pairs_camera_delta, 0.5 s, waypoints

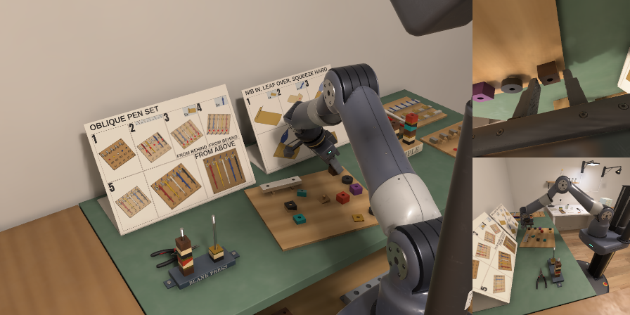R 290 23 1549, 54 59 61, -39 -46 80, 36. Base. Camera 876, -4 -85 -52

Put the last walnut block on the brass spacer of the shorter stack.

position x=+1 y=+7 z=+4 rotation rx=+0.0 ry=+0.0 rz=+0.1 | base forward=+0 left=+0 turn_left=+0.0
